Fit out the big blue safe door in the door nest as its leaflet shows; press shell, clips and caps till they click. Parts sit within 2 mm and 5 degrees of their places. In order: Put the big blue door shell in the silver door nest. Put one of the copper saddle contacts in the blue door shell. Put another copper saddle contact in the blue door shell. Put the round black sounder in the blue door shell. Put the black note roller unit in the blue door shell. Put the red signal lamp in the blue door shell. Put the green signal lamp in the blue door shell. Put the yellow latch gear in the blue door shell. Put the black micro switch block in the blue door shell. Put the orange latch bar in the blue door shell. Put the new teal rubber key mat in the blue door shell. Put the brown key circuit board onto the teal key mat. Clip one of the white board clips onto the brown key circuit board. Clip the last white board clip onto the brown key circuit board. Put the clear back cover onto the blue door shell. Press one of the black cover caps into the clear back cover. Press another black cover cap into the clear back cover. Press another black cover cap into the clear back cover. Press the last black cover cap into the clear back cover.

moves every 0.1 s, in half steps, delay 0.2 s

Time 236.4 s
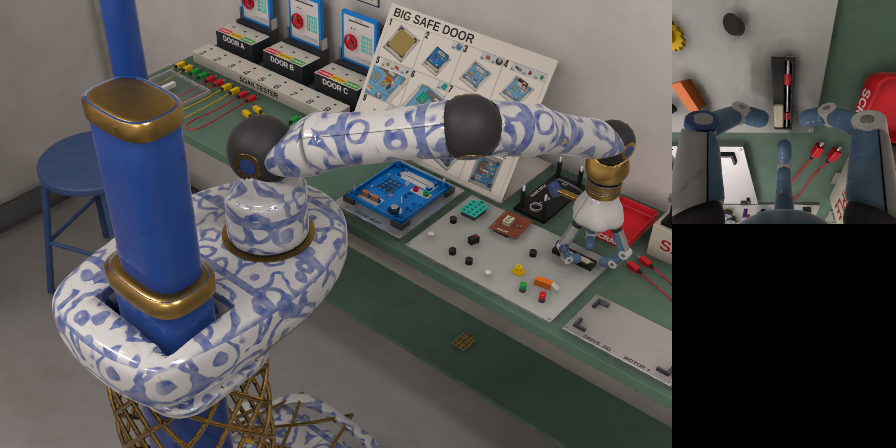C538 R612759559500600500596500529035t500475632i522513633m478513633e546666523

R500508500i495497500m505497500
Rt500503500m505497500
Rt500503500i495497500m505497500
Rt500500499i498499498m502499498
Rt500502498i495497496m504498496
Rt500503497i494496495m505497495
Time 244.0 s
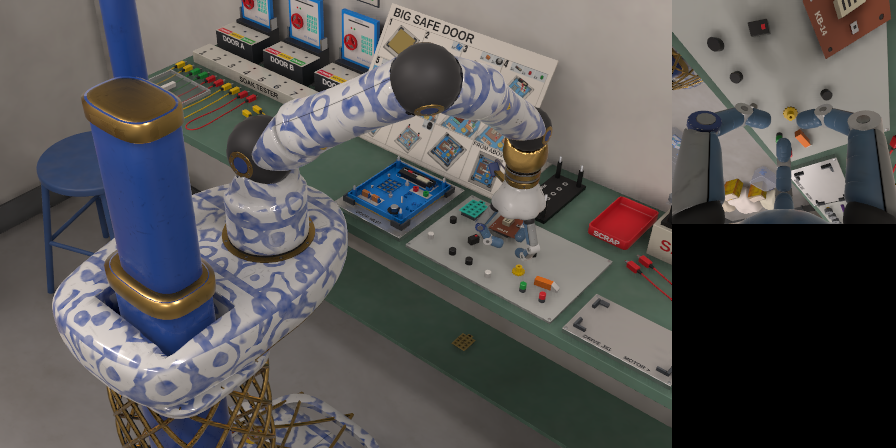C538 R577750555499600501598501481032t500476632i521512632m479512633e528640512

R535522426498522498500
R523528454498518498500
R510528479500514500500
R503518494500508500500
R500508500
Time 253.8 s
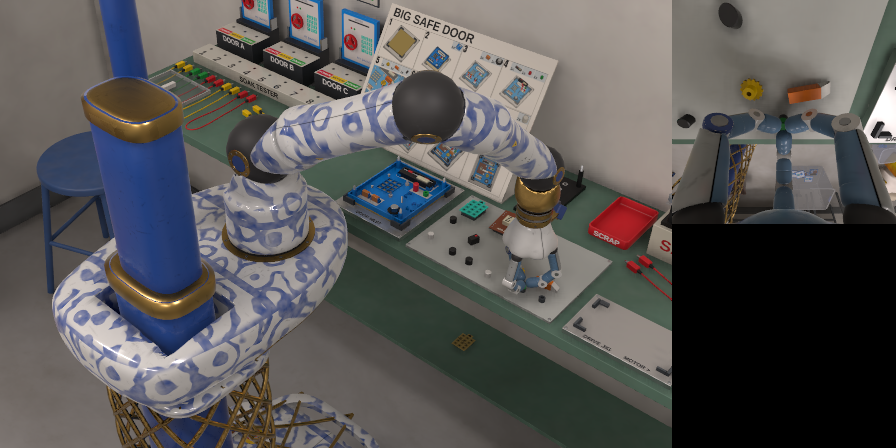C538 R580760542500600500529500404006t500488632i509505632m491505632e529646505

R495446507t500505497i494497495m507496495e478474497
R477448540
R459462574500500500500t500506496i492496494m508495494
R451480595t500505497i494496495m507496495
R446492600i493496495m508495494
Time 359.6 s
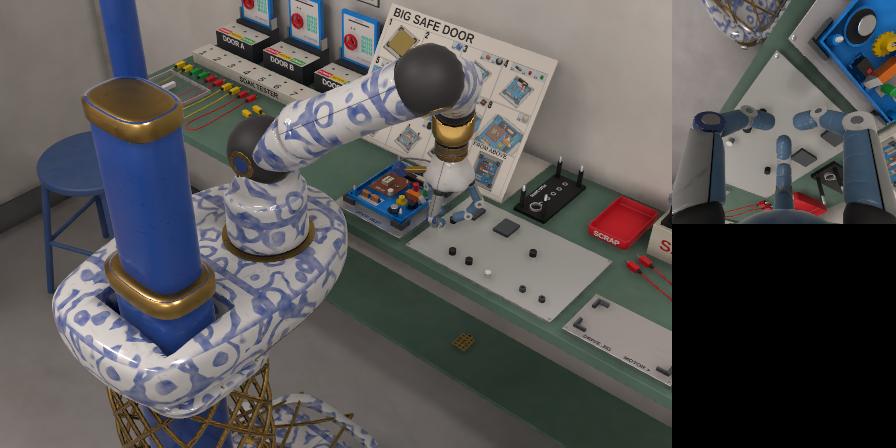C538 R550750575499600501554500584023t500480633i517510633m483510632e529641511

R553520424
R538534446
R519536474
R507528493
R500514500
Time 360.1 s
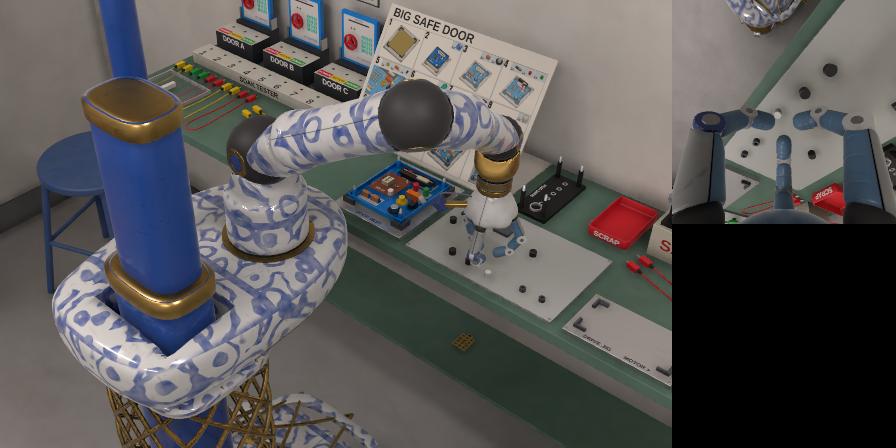C538 R565753554499600501554500584023t500480633i517510633m483510632e525647499

hold
R500500500498500500500
hold
hold
R500504500t500503500i498499500m502499500
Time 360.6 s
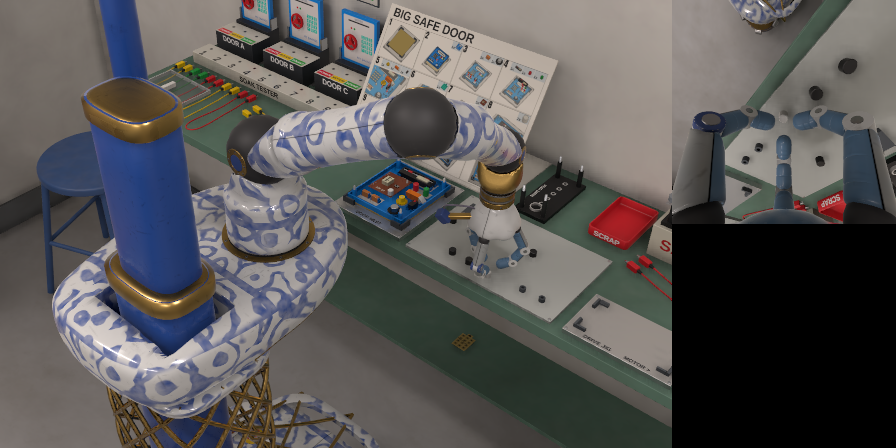C538 R566757553500600500554500584023t500480633i517510633m483510632e526649499

R500510498t500506500i496498500m504498500
R500514500
R500516500t500504500i496497500m504498500
R500512500t500504500i496497500m504498500
R500506500t500504500i496497500m504498500
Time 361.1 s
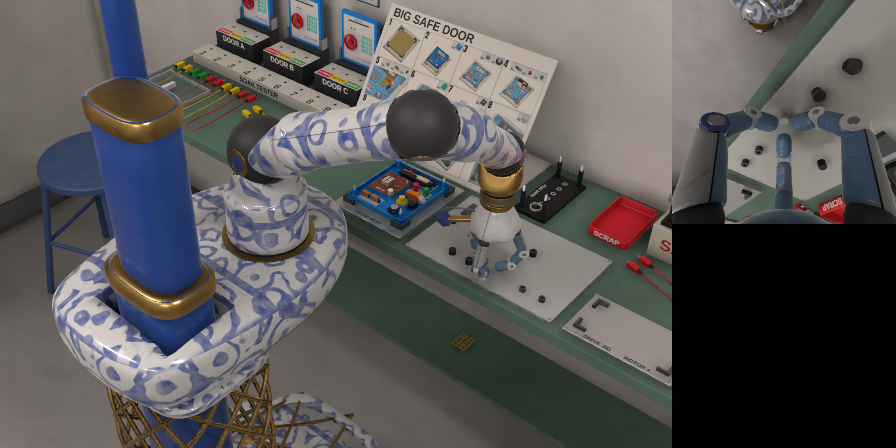C538 R566759552500600500554500584016t500485633i514508633m486508632e527650499

R500502500t500504500i495498500m504497500
Rt500504500i495498500m504497500
Rt500501500i499500500m500499500
Rt500503497i495497496m505497496
R500494500t500507494i490494491m510494491
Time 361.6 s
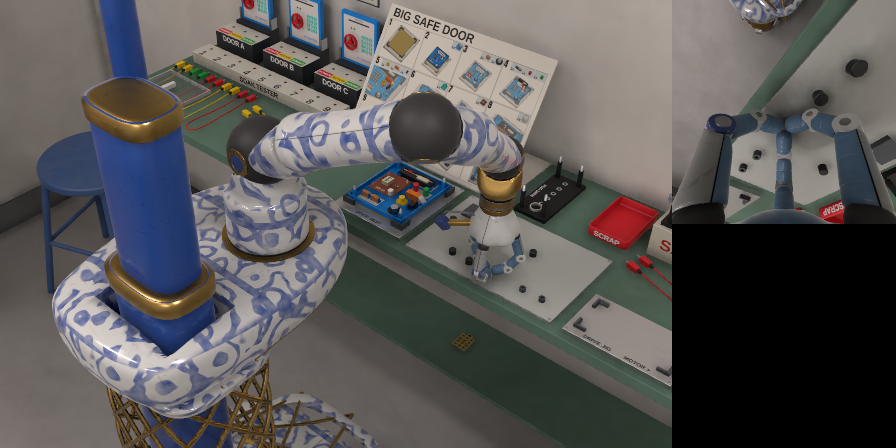C538 R566761553500600500554500584006t500490633i510505633m490506633e528651499

R500482500t500510492i486492488m514492488
R500462500500502500500
R497446508500504500500
R482446536500506500500
R466458569500506500500i486493489e504472531
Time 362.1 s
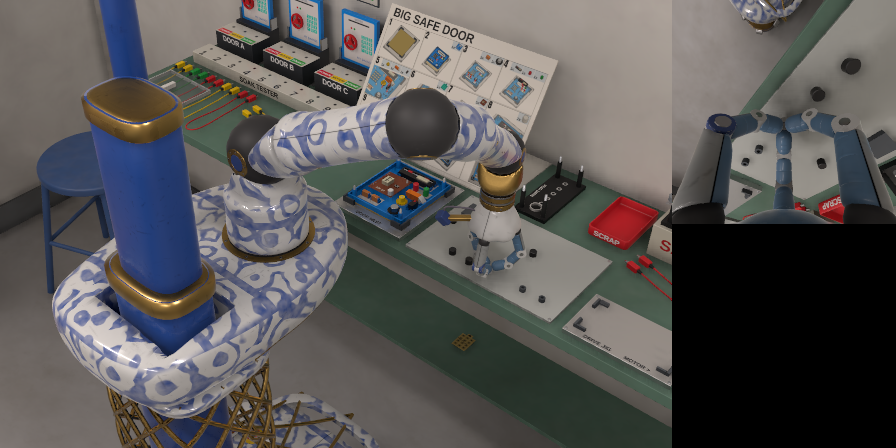C538 R566757553500600500555500584006t500490633i510505633m490506633e526649499

R457476592500506500500
R454492599500506500500
R452498601502506502500
R452500599502506502500
R453500597502508500500
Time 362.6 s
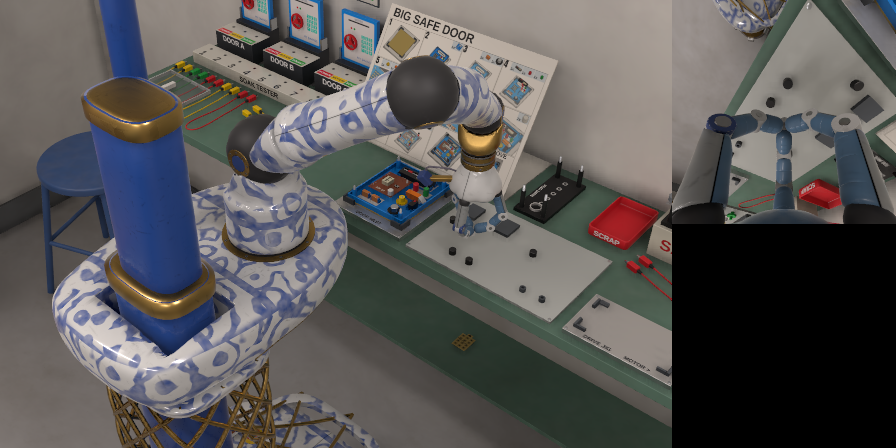C538 R558748570501600499559500581006t500490633i510505633m490506633e528642509

R452500599500508500500
R452500599500506500500
R454500599502506500500
R452500599502506500500
R453502595502506500500
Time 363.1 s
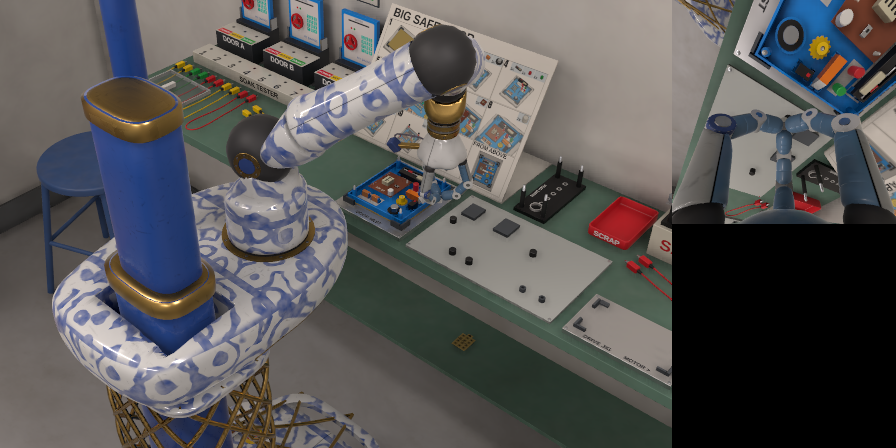C538 R545748595500600499564501577006t500490633i510505633m490506633e536641529

R460508584502506500500
R468516569
R479522540
R490522519
R497514506
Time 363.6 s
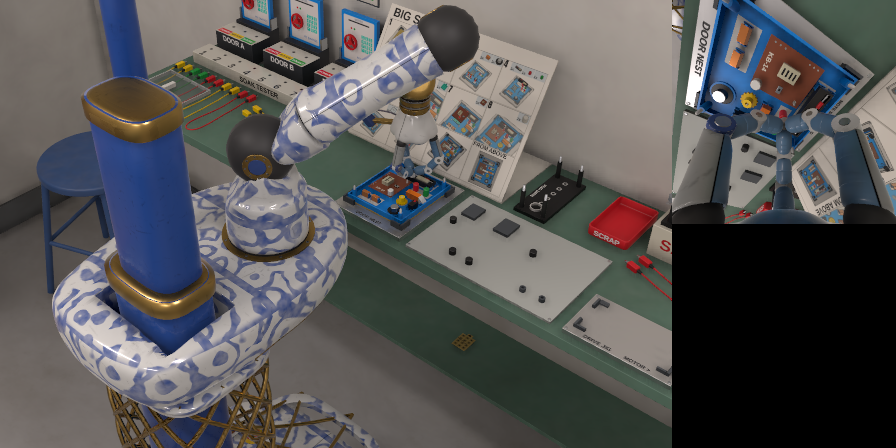C538 R535750618500600499568501573006t500490633i510505633m490506633e540644551

hold
hold
hold
R500500500
R502504500
R502508500
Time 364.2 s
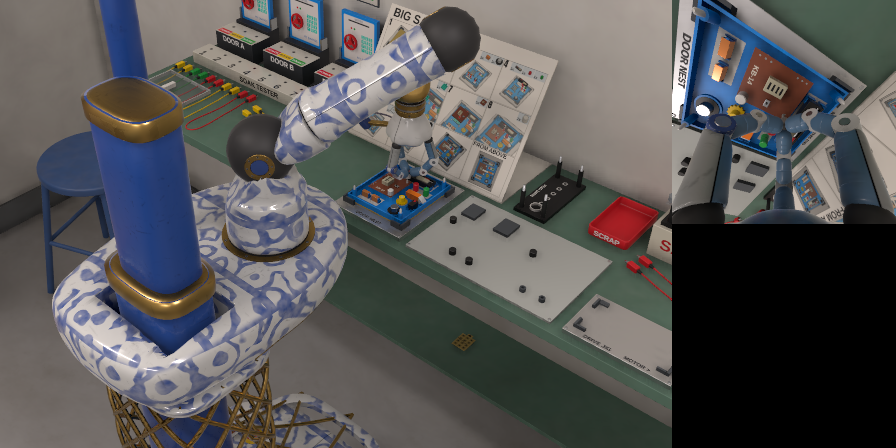C538 R533753621500600500568500573006t500490633i510505633m490506633e541646554

R502510500
R500510500
R500512500
R500500500
hold
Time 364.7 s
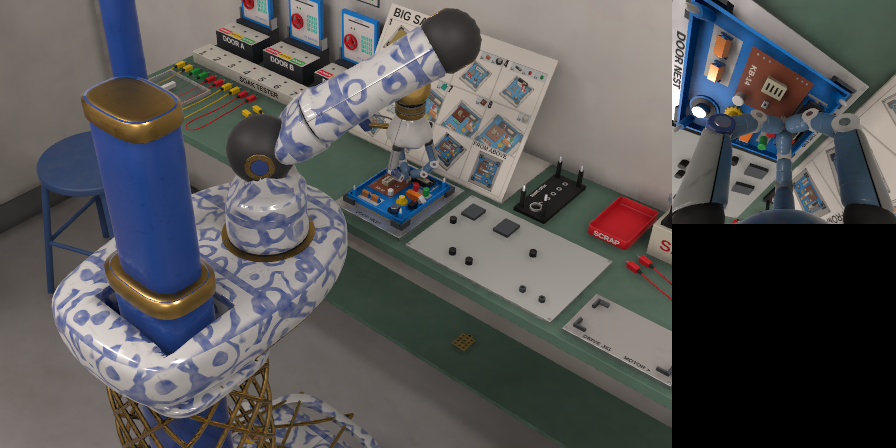C538 R534754621500600500568500573006t500490632i510505633m490506633e541647555

hold
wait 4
R500502498
R500504498
R500506500
hold
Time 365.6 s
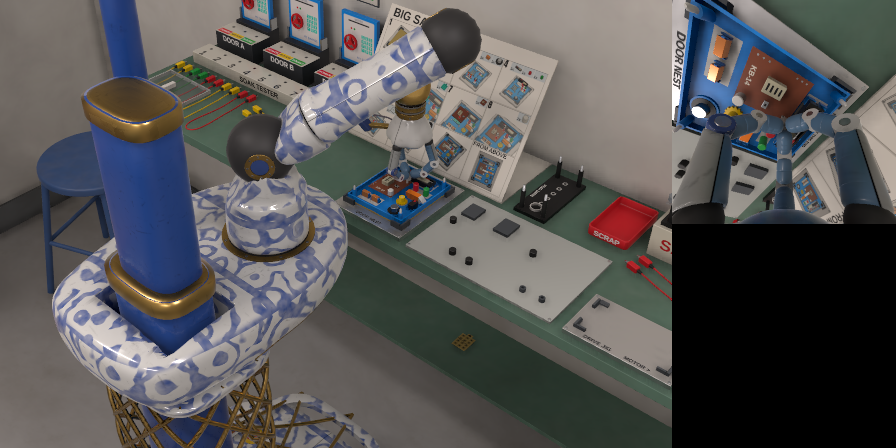C538 R534754621500600500568500573006t500490632i510505633m490506633e541647554

Rt500509494i486493488m513491489
R500504498
R500502498
hold
R500500500
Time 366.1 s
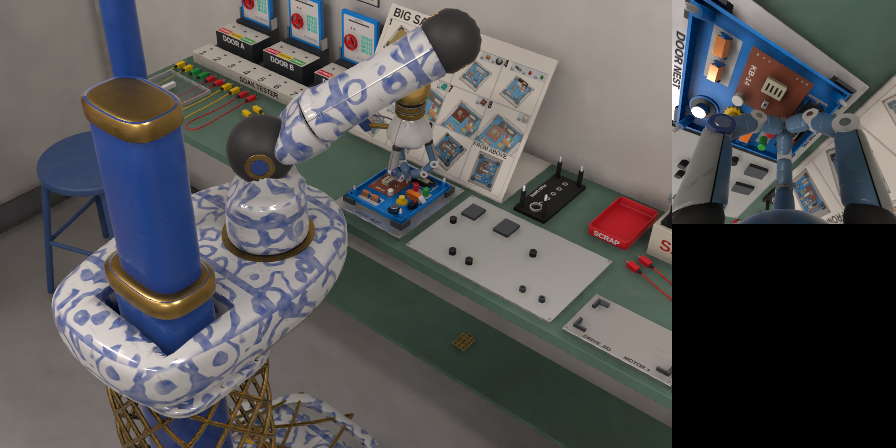C538 R534755621500600500568500573006t500490632i510505633m490506633e541647555

R498498500
R498500502
R498502502
R500504500
R500506500
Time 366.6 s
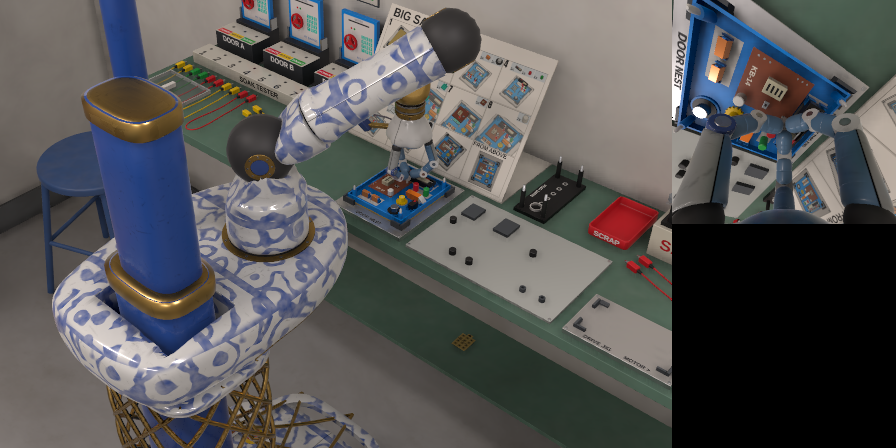C538 R533754621500600500568500573006t500490632i510505633m490506633e541647555

hold
hold
R504502500
hold
hold
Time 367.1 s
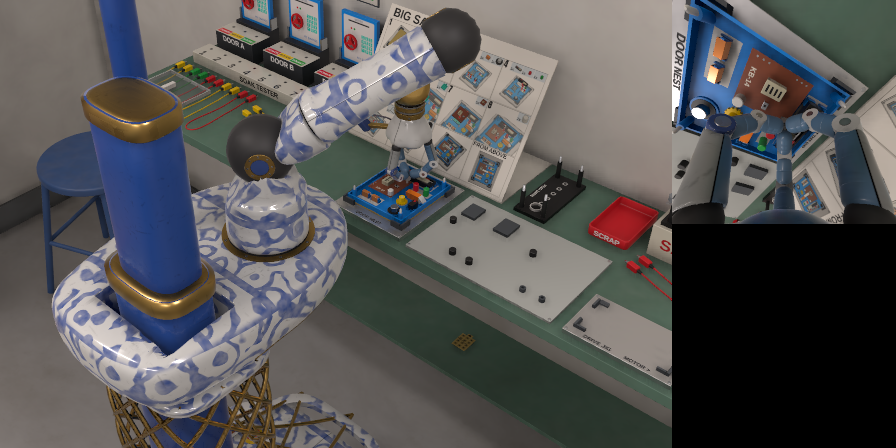C538 R533755621500600500568500573006t500490632i510505633m490506633e541647555

R504500500
R504500498
R504500498
R500496496
R498498496
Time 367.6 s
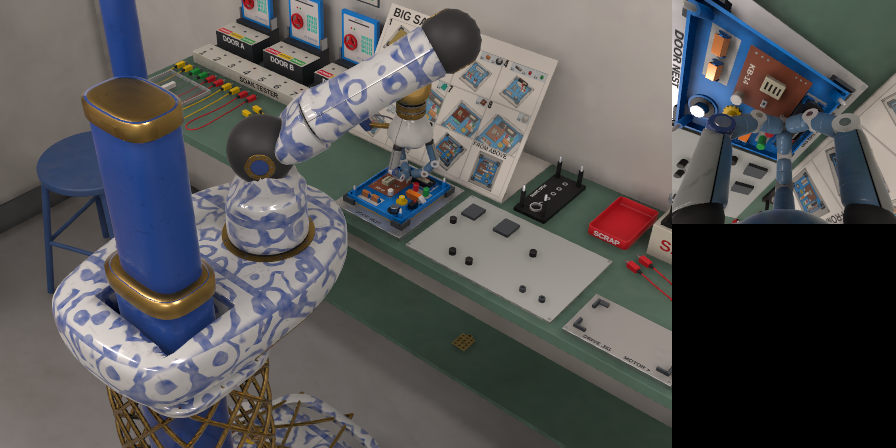C538 R534754621500600500568500573006t500490632i510505633m490506633e541647555

R498502498
R500506500
R500506500
R500506500
hold
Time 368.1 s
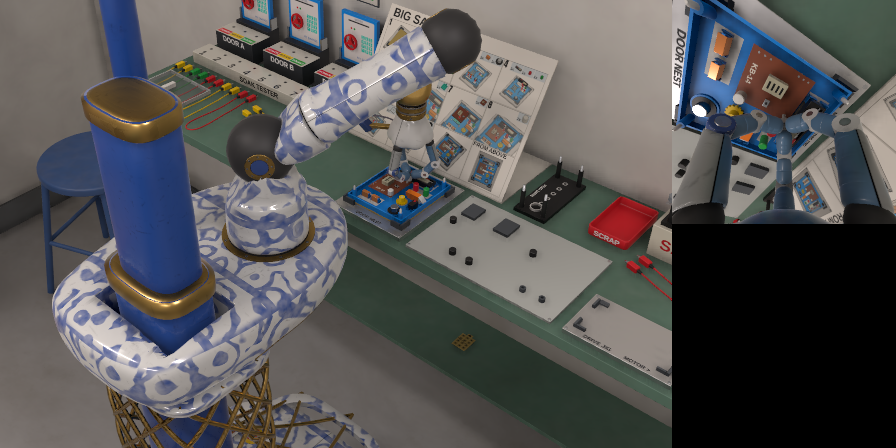C538 R534754621500600500568500573006t500490632i510505633m490506633e541647554

R498504502
R494502499t500508495i485493488m513491488
R496502500
R496500502
R498498502
